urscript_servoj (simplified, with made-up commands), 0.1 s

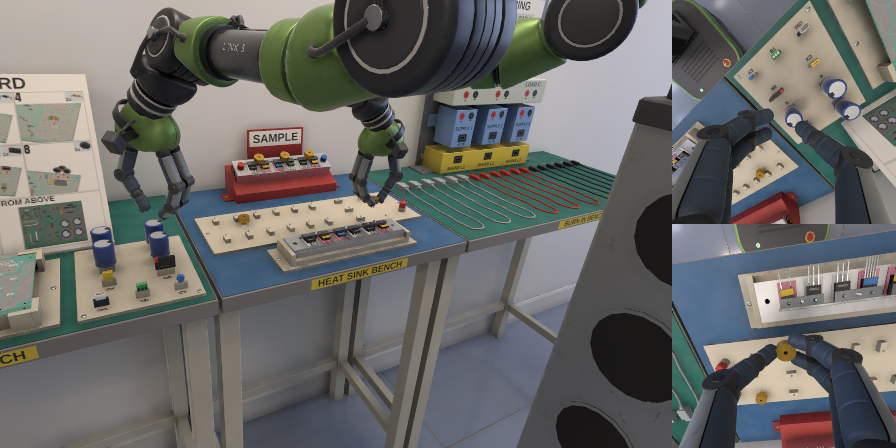R joints -35 12 65 -31 -102 -53, 440 -38 69, -1 1 -100, 3 100 0, 11, tips 0 -15 145, 12 13 147, -12 14 147. L joints 17 -10 97 -22 -53 -144, 432 365 112, 0 0 -100, 70 71 0, 24, tips 0 21 146, 12 -20 147, -12 -20 146. Torso joints 829. Base. Camera -219 439 392, 77 -46 -43, -48 -87 7
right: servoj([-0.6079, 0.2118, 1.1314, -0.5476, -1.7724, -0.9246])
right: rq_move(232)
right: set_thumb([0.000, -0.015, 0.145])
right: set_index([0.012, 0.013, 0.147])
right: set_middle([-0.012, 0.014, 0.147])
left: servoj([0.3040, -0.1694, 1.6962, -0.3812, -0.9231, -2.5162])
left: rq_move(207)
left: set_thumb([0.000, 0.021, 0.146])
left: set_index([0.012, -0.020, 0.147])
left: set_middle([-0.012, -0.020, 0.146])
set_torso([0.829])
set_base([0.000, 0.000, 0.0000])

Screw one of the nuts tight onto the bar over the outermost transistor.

right: servoj([-0.7054, 0.1611, 1.2027, -0.6556, -1.6022, -1.2112])
right: rq_move(255)
right: set_thumb([0.000, -0.006, 0.143])
right: set_index([0.012, 0.007, 0.145])
right: set_middle([-0.012, 0.006, 0.144])
set_base([0.000, 0.000, 0.0002])
